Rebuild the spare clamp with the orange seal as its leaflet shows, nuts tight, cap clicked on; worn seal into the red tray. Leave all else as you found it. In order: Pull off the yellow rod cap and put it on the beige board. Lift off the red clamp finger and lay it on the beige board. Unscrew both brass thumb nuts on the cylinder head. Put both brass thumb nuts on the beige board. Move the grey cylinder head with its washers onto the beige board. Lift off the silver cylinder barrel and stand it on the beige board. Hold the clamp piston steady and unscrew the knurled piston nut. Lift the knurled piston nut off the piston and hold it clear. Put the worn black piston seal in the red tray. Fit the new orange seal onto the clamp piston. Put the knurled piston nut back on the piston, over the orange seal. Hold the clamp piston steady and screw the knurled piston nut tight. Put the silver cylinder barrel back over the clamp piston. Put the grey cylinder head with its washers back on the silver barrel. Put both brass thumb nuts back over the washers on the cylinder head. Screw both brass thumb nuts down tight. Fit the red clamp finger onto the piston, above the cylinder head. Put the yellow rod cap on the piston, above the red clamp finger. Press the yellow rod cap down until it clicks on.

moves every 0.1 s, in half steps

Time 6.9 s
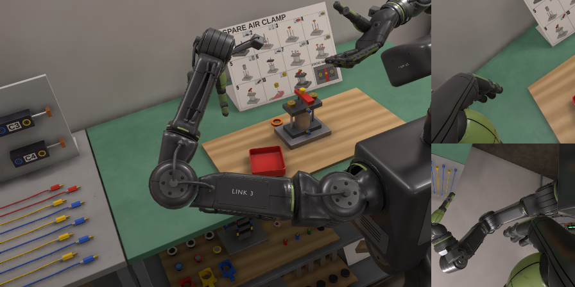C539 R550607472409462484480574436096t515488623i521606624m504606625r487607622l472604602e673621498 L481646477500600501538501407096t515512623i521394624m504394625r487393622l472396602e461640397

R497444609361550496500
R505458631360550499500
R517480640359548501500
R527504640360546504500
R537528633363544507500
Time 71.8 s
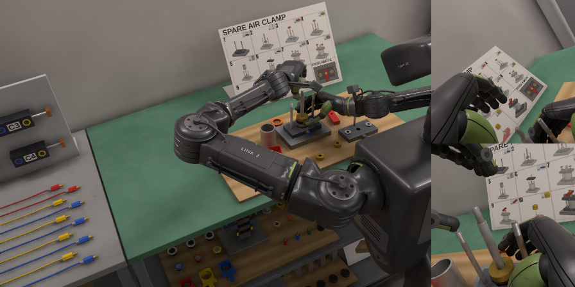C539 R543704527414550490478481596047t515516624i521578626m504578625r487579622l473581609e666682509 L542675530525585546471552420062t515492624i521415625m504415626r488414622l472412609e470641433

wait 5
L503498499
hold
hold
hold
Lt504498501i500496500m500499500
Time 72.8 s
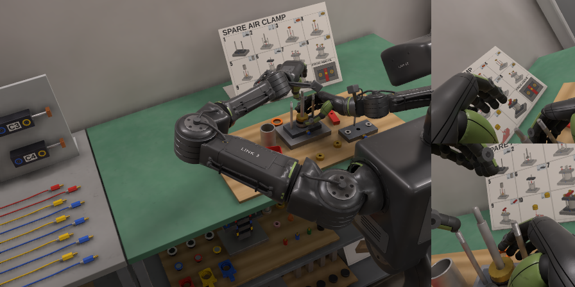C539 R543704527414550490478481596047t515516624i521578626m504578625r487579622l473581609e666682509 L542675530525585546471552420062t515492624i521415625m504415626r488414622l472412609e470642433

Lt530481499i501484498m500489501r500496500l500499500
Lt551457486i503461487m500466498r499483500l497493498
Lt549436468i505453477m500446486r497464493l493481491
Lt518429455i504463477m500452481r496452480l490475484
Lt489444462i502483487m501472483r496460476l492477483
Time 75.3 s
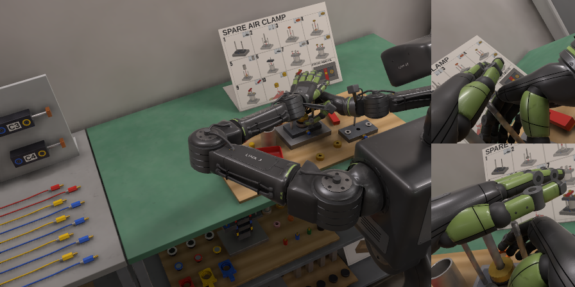C539 R543704527414550490478481596047t515516624i521578626m504578625r487579622l473581609e666682509 L553697534525585546471552419029t556396574i527357597m504347602r483355597l460377585e474660444

L500514500
L500518500
L500522500
L500526500
L500532500
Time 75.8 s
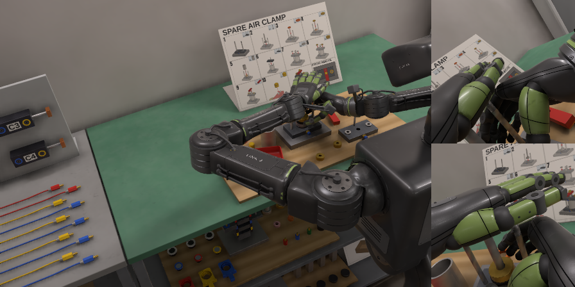C539 R543704527414550490478481596047t515516624i521578626m504578625r487579622l473581609e666682509 L552698535524585546470552420029t556396574i527357597m504347602r483355597l460377585e475661445

L501536498
L501536498499500497500
hold
L503536499
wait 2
R499500502 L503538499
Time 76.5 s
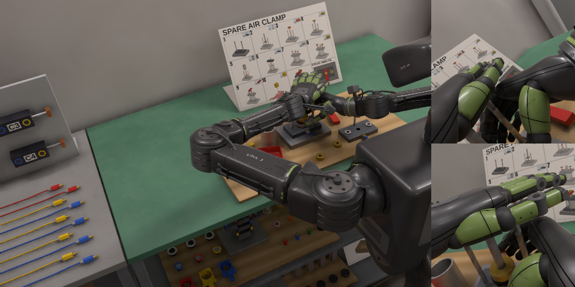C539 R543704526414550490478481596047t515516624i521578626m504578625r487579622l473581609e666682509 L552698535523586545469551420029t556396574i527357597m504347602r483355597l460377585e475660445

R499500504498500499500t500505500i500494500m500494500r500494500l500495500 L503540499
Rt500511500i500488500m500488500r500488500l500489500 L503542499
Rt500511500i500488500m500488500r500488500l500489500
Rt500509500i500494500m500495500r500494500l500495500 L503544499
Rt500504499i500497499m500498499r500495500l500495500
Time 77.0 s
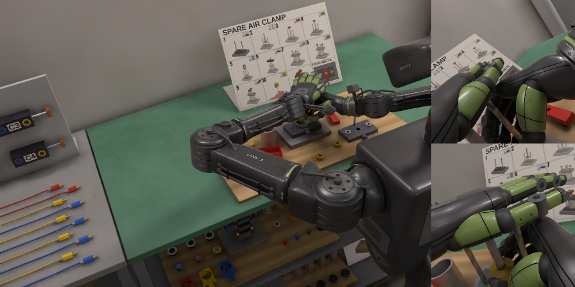C539 R543704527414550490478482596029t515524625i521566626m504571626r487567622l472570609e666682509 L552699535523586546469551420029t556396574i527357597m504347602r483355597l460377585e475660445

Rt501519495i500491497m500494498
Rt503532488i500484494m501489496
Rt504535485i500484494m501487495r501493498
Rt503536485i499485495m501484495l500497500
hold
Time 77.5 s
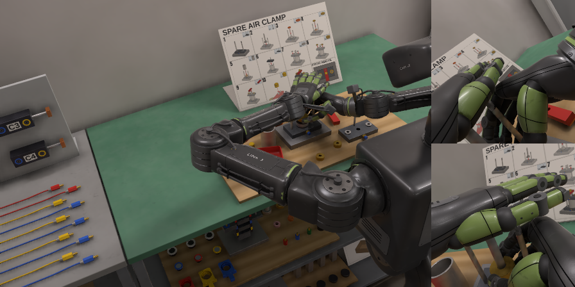C539 R543704526414550490478482596023t516527624i521560624m504571626r488565622l472565610e666682509 L552699535523586545469550419029t556396574i527357597m504347602r483355597l460377585e475660445

R500498504500498500500l500497500
R500500506500490500500t502534486i500487495
R498500506500482500500t502529489i500489496m500486495
R499500508498472499500t501526491i500492497m500487496r500496499
R497500507498462499500t500523493i499494498m501489497
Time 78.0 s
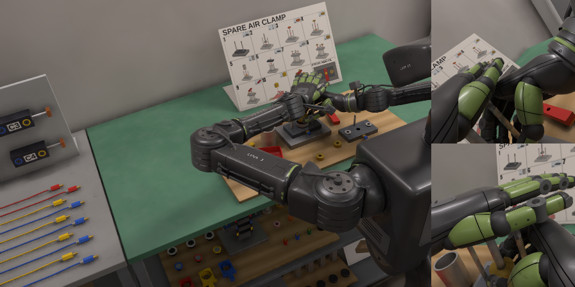C539 R543704527417551476462481591023t518526624i521559624m503569625r488563621l472563609e667678510 L552699535523586545469550419029t556396574i527357597m504347602r483355597l460377585e475660445

R497500507497458501500t498521493i499495498m501490497r500498499
R497498507497458501500t497520494i500497499m501491498
R496498509500460500500t497520494r500499500
R496496509500460500500e456438517
R494496509500460500500t497522493e452458513
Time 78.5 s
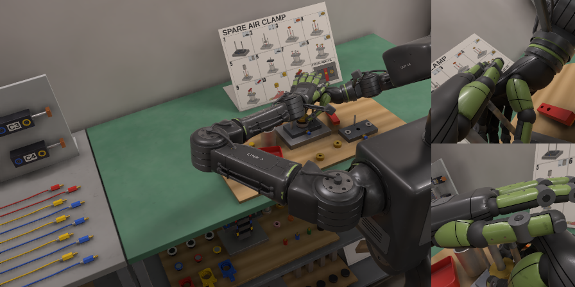C539 R543704527432550446431481570024t516525625i521559624m503569626r487563621l472563609e661660514 L552699535523586545469550419029t556396574i527357597m504347602r483355597l460377585e475660445

R497496507498460499500e448470511
R497496507498468499500e453482509
R495496507500478500500t499518495m501492498e465492505 L503544499
R496496505500488500500t500506499i500498500m500497499r500499500
R497498503t501499500i500501500m500501500r500501500l500501500
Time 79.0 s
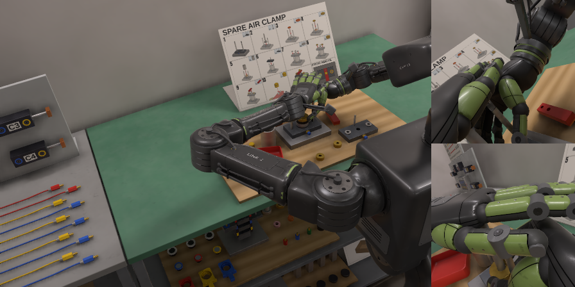C539 R543704527446550433417482553026t516524625i521559624m503570626r487563622l472563609e651656516 L552699535523586545469551420029t556396574i527357597m504347602r483355597l460377585e475660445

R499498504500500500500t500497500i500503500m500503500r500503500l500504500
Rt500496500i500505500m500505500r500506500l500506500
Rt500493499i500513501m500508499r500512500l499515500
Ri500513501m500504499l500513500
Rt500497500
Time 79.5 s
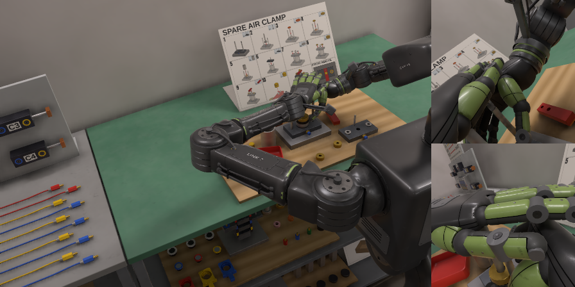C539 R543703527446550433417482553044t516516624i521573625m503577625r487576622l472578610e650656516 L552699535523586546469551420029t556396574i527357597m504347602r483355597l460377585e475660445

Rt500501500i500504500m501499500
R499502502i500502500
R499504504
hold
Rt499500500
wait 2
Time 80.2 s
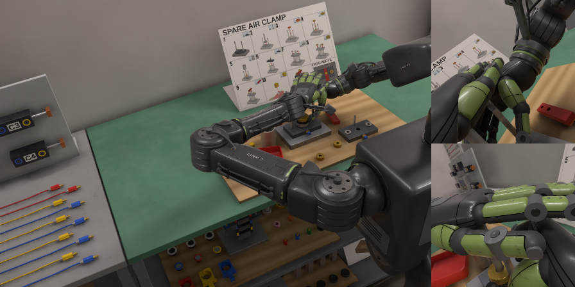C539 R543704528446550433417482553044t515517624i521576625m504576625r487576622l472579610e650656516 L552699535523586546469551420029t556396574i527357597m504347602r483355597l460377585e475660445

R506500502499510502500t500503500i500499500m500499500r500499500l500499500
R510502502499522502500t501509499i500496499m500497499
R516502502497534503500t500504500i500498500m500499500
R518502503496542505500t500498500i500501500
R519504501497546503500t500495501i500502501
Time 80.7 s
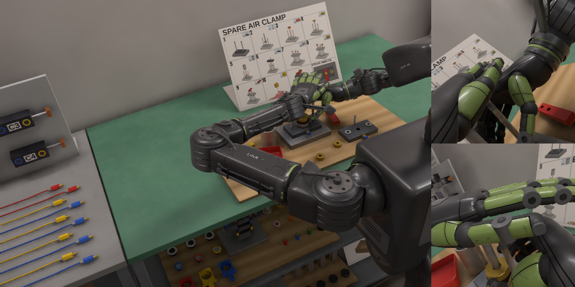C539 R545704528430547447433481572038t515521624i521574625m504575625r487576622l472578610e662661514 L552699535523586546469551420029t556396574i527357597m504347602r483355597l460377585e475660445

R517502500497542503500t500497500
R513502501499534502500t500499500
R511504500499524502500
R517502485499512502500
R520502471
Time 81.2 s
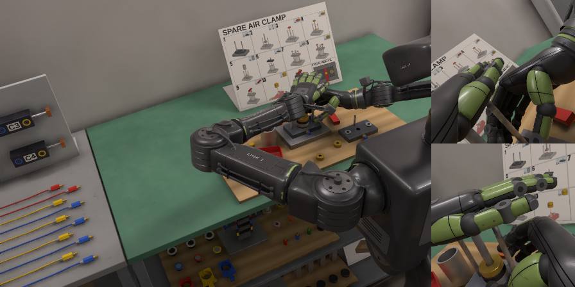C539 R549704528417546468455481587042t515518624i521575626m504575625r487576622l472578610e673677507 L552699535523586545469551420029t556396574i527357597m504347602r483355597l460377585e475660445

R500500478
R471502491
R452502489
R447502487
R454498512m501494500
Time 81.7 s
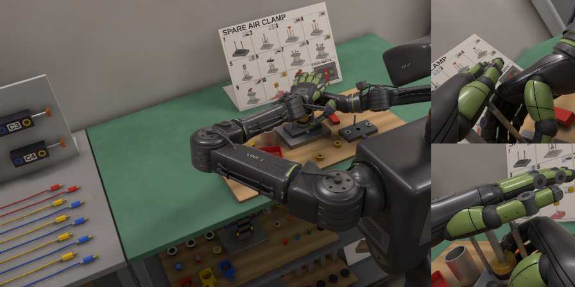C539 R543704524417546468456481588044t515518624i521575626m504580626r487576622l472578610e669681508 L552699535523586546469551420029t556396574i527357597m504347602r483355597l460377585e475660445

R469498539m500493499
R500498543m500498499
R528500533m500501500
R541500532t498506500
R541500527t497510500
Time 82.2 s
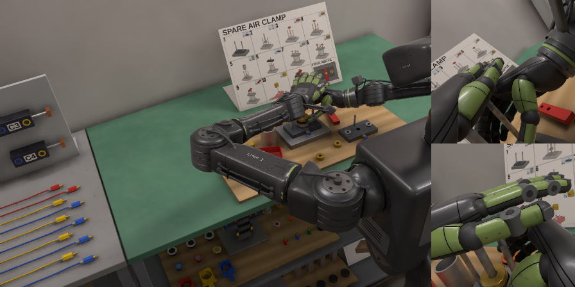C539 R544704532417545467455481587050t517510625i521575626m504575625r487576622l472578610e668676510 L552699535522586545469550419029t556396574i527357597m504347602r483355597l460377585e475659446

R536502486t497512499
R530502443 L503544499
R505502450t500500499
R473500481t501497501e483512506
R453502488t501497501e464508515
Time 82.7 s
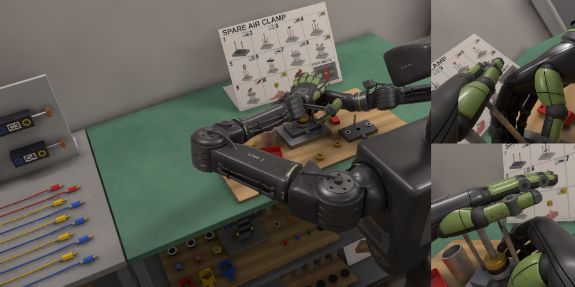C539 R548704525417546469457481588042t515520624i521575626m503578626r487576622l472578610e673679507 L552699535523586546469551419029t556396574i527357597m504347602r483355597l460377585e475660445

R446502489
R452500511m501494499
R469498539m500493499
R502498544m500498500
R530498534
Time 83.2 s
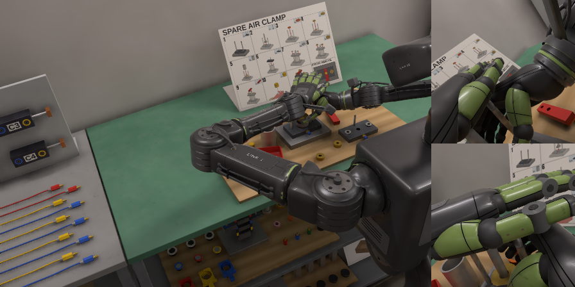C539 R540704529417545467455481587047t517513625i521575626m504574625r487576622l472578610e665678511 L552699535523586545469551419029t556396574i527357597m504347602r483355597l460377585e475660445

R540498534t498506499m500501500
R541500527t497510499m500501500
R536502485t497512499
R530502443t499507499
R504502452t501500500
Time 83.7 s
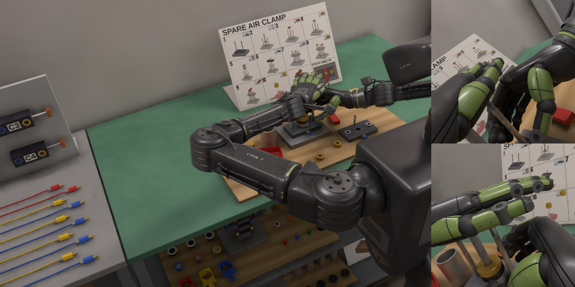C539 R550704527417545468455481587039t514521624i521575626m504575625r487576622l472578610e674677507 L552699535523586545469551420029t556396574i527357597m504347602r483355597l460377585e475660445

R474502479t501498500
R453502488
R446500489
R454500512t500499500m501494499
R469498539m501493499
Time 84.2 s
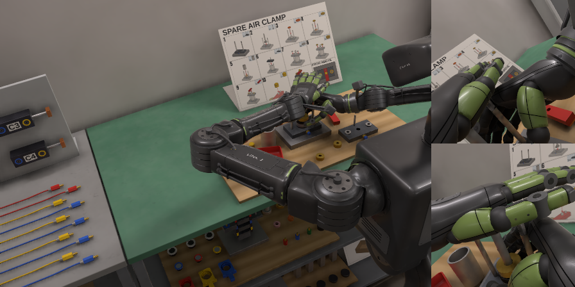C539 R541704525417545468456481587042t515519624i521575626m504577625r487576622l472578610e667681509 L552699535523586546469551420029t556396574i527357597m504347602r483355597l460377585e475660445

R502498544m500498500
R529498535
R540498534t499506500m500501500
R539500527t498511500m500501500
R536502485t498512499
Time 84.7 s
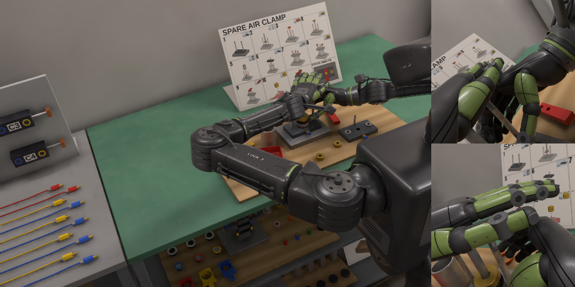C539 R546703533417545468455481587046t515514625i521575626m504575625r487576622l472578610e669675509 L552699535522586545469550419029t556396574i527357597m504347602r483355597l460377585e475659445

R530504443t499508499e545520475
R505502450t500501500
R474500479t500498500
R453500488t500497500
R446500489
